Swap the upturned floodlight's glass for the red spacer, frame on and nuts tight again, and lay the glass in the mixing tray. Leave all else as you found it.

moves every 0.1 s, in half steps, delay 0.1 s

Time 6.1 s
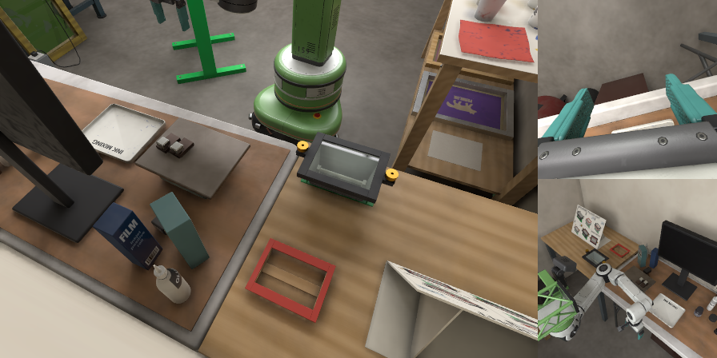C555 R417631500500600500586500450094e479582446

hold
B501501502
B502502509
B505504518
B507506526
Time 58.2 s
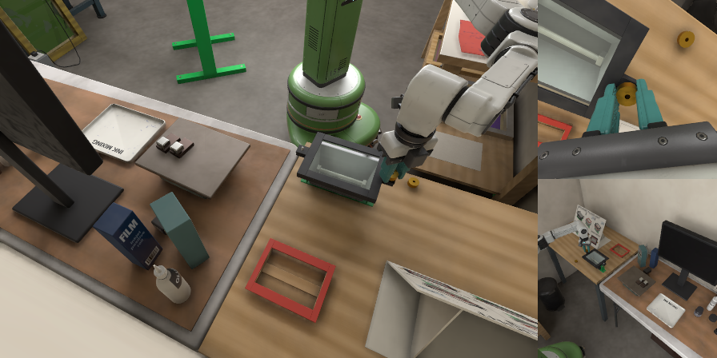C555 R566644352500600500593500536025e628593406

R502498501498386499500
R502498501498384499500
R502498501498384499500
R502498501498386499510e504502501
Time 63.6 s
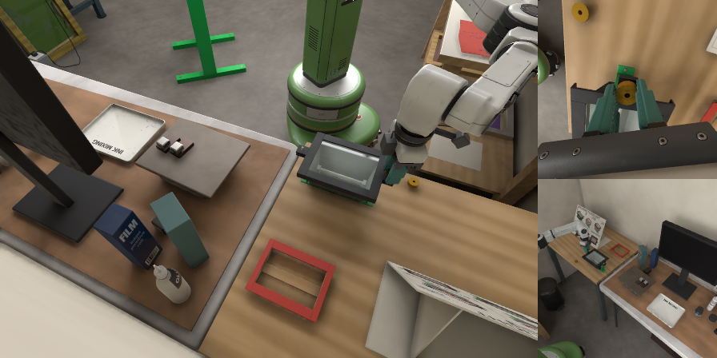C555 R565644352500600500506500400025e628591406

R503500503500384500500
R503500503500384500500
R503500503500386500500e503492499
R501500503500386500500
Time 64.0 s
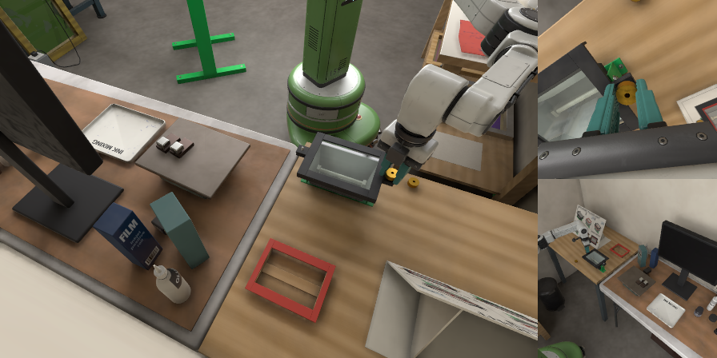C555 R565644352500600500578500438025e628593406

R503500503500386500500
R501500503500386500500
R501500504500386500500e506502502
R501500504500384500500
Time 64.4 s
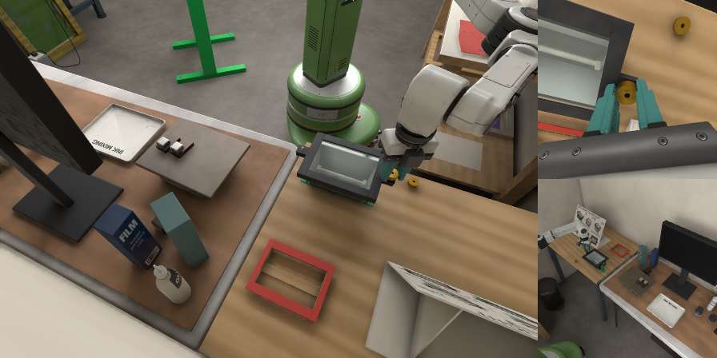C555 R566644352500600500599500516025e628593406

R501500504500384500500
R501500504500386500500e504504501
R501500503498386499500
R499500502498386499500
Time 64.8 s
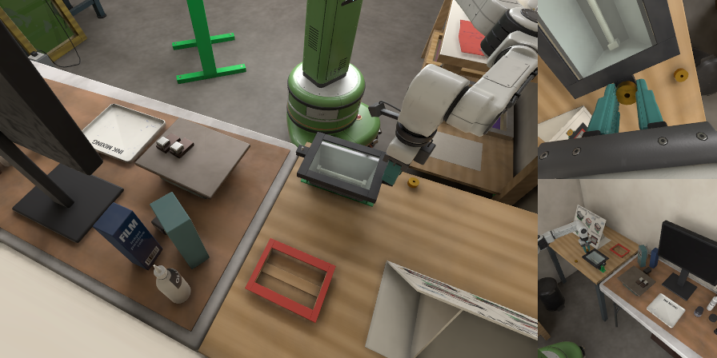C555 R566644352500600500554500584025e628593406

R499500502500386500510e502504501
R499500502500386500509
R499500502498392499500
R499500502498432499500
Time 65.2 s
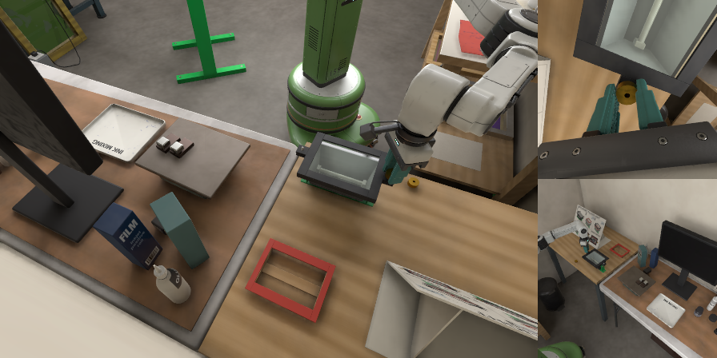C555 R566644352500600500475500597026e628594406

R500500500500474500500
hold
hold
hold
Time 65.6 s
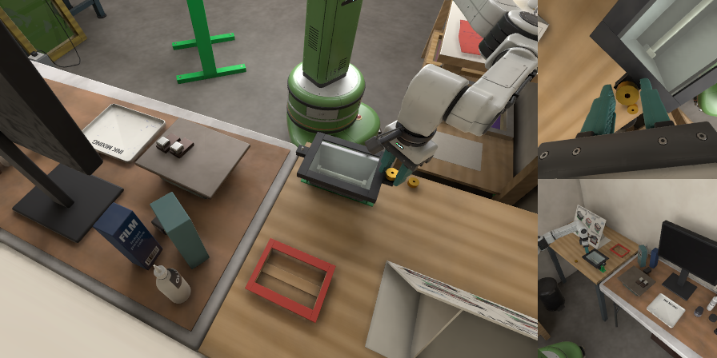C555 R566644352500600500447500585034e628595406

hold
R499498502500546500500e506492502
R499498502500592500500
R500500500500614500500
R500502500500614500500e503496499
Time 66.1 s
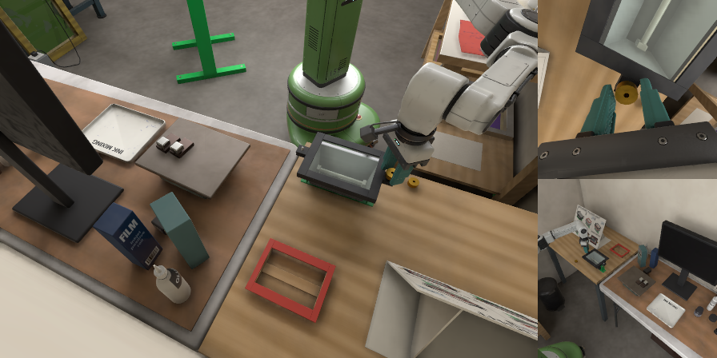C555 R566644353500600500486500599034e628594406

R500498500500614500500
R502498501501614498500
R500496500500614500500e502494501
R500500500500614500500
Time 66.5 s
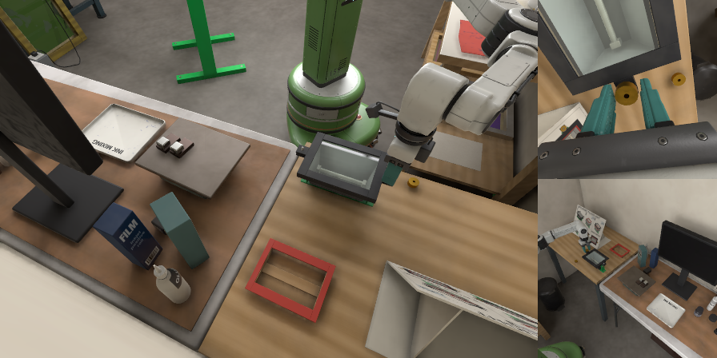C555 R566644353501600499564500577034e628593406

R500500500500616500500
R499502502501616498500e500496500
R500498500501614498500
R500498500501614498500
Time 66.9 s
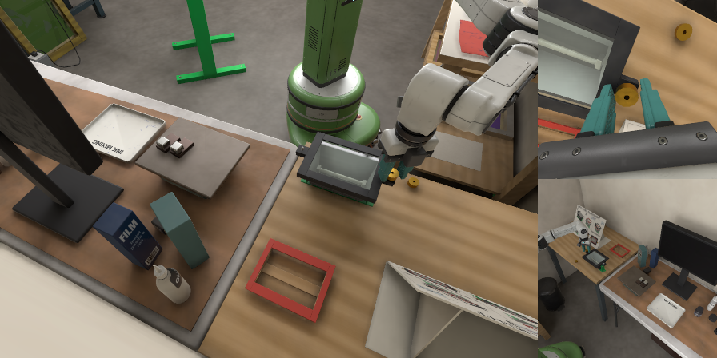C555 R566644353500600499600500504034e629593406

R500500500502614501500e500498500
R500500500500614500500
R500500500500614500500
R499500502501616498500e498494499
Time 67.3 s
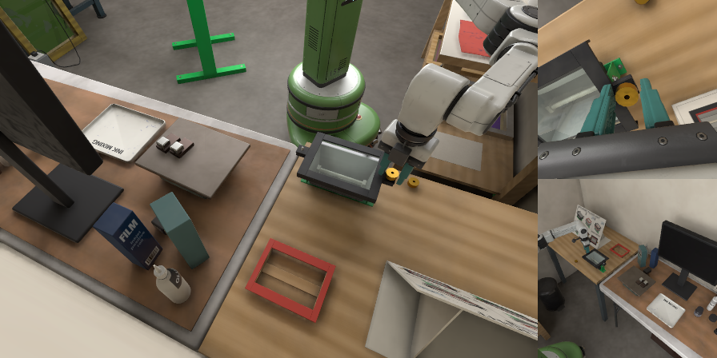C555 R566644352500600499570500429034e629592406

R500498500501616498500
R500498500500614500500
R500500500500614500500e503496499
R500500500500614500500
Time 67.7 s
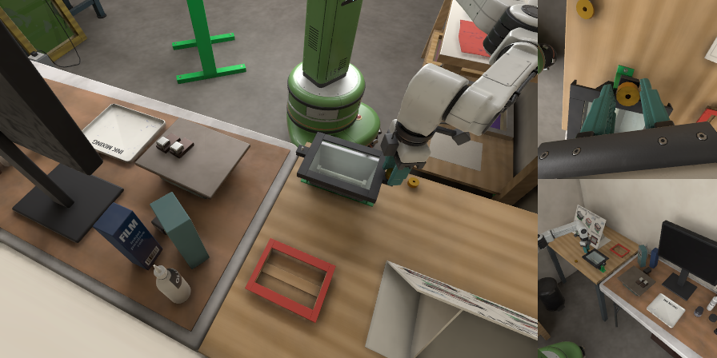C555 R566644352500600500494500400034e628592406

R500498500500614500500
R500498500500614500500
R500500500501614498500e500494500
R500500500501616498500
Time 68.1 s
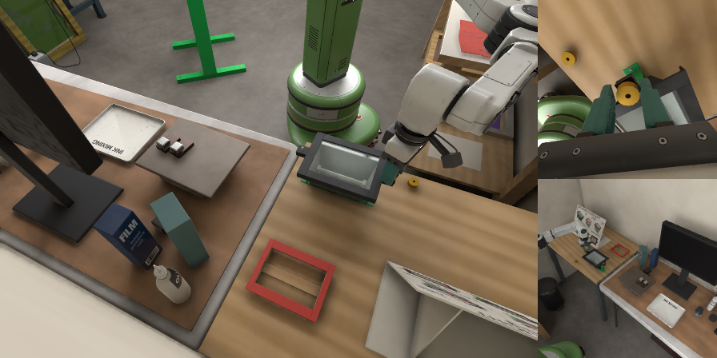C555 R566644352500600500422500437034e629591406

R500498500500616500500
R499500502500614500466e503498499
R500498500500614500500
R500498500500600500500
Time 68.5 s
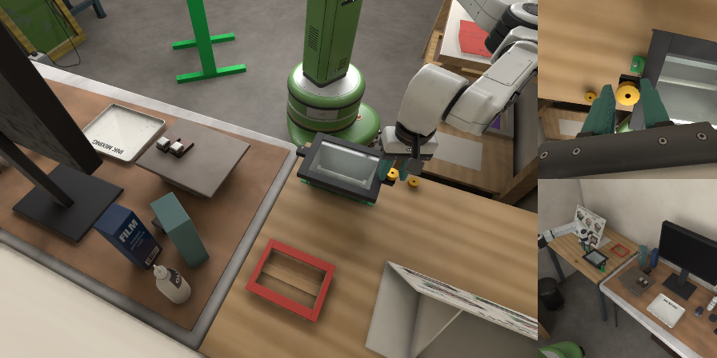C555 R566644353501600499401501516034e629591406

R500500500500522500500
R499500502500438500500
R500498500500394500500e500496500
R500498500500386500500
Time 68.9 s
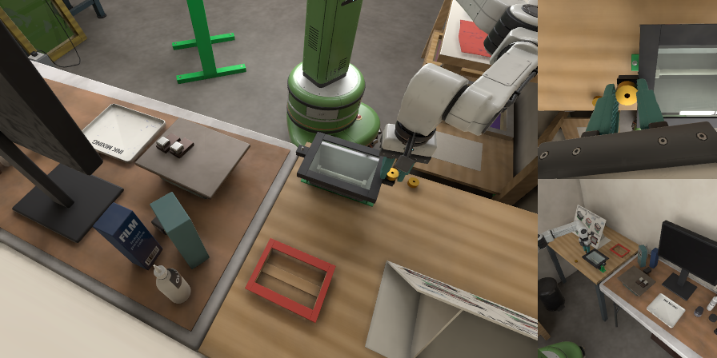C555 R566644353500600500401500515026e629591406

R500498500500384500500e500498500
R502498501500384500500
R502498501500386500500e503498499
R502498501500386500500
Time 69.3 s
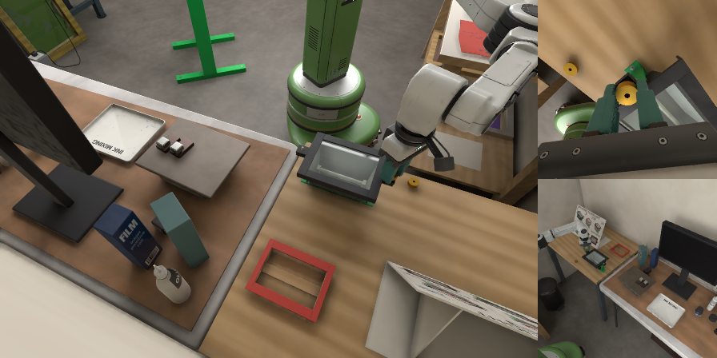C555 R565644352500600500423500436026e628591406

R502498501498384499500
R502498501498384499500e503498499
R502498501500386500500
R502498501500386500500
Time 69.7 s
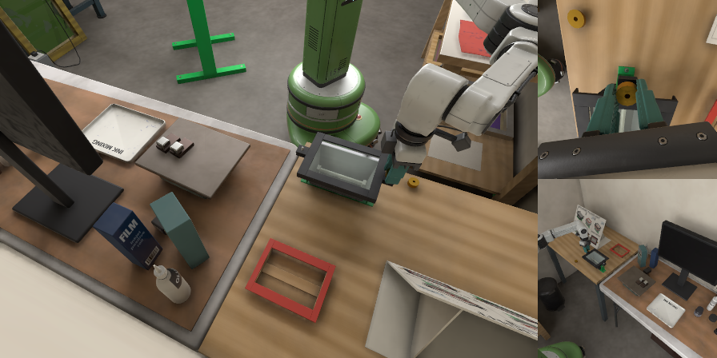C555 R566644352500600500496500400025e628591406

R501498503500386500500e502504501
R501498503500386500500
R501498503500384500500e504500501
R501498503500384500500
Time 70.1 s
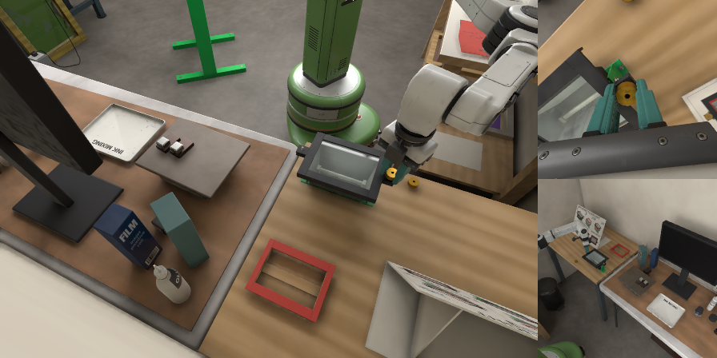C555 R566644352500600500571500429025e628592406

R501498503500386500500
R501498503500386500500e506500502
R501498503498386499500
R501498503498386499500
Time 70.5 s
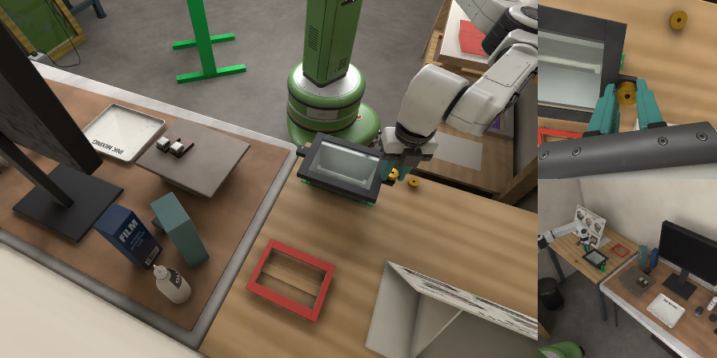C555 R566644352500600500600500505025e628592406

R501498503499384502500e503502499
R501498503499384502500
R501498503500386500500
R501498503500386500500e502504501
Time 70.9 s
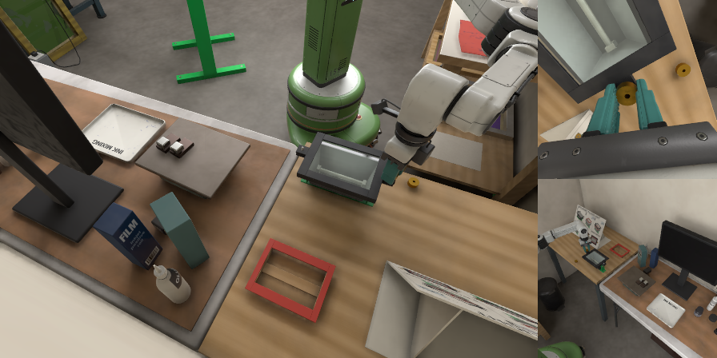C555 R566644352500600500563500578025e628593406

R501498503498386499500
R501498503498386499510
R501498503498384499509e506502502
R499498502498392499500
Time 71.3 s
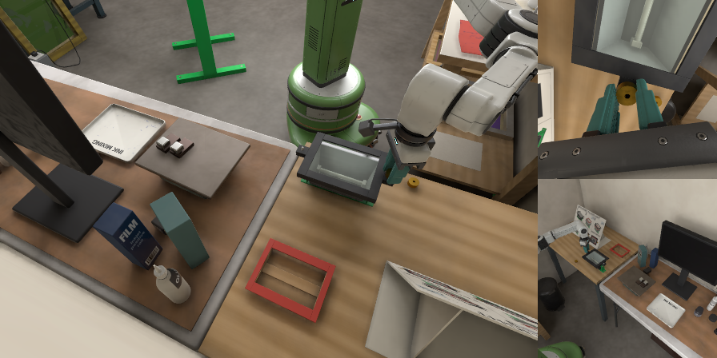C555 R566644352500600500485500599025e628594406

R499498502498432499500
hold
R502500501500496500500
hold
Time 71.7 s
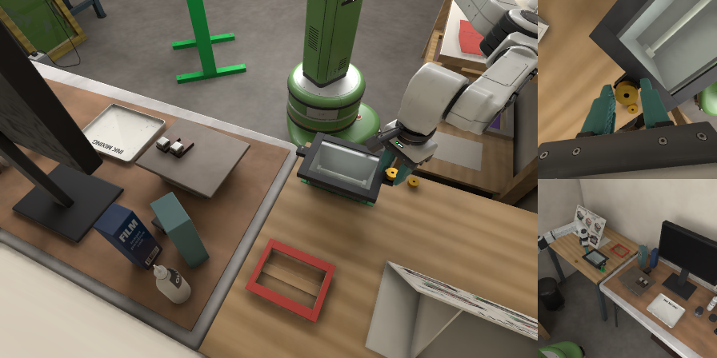C555 R566644353501600500447501585034e628594406

hold
hold
R500500500500546500500
R500500500500592500500e504494501
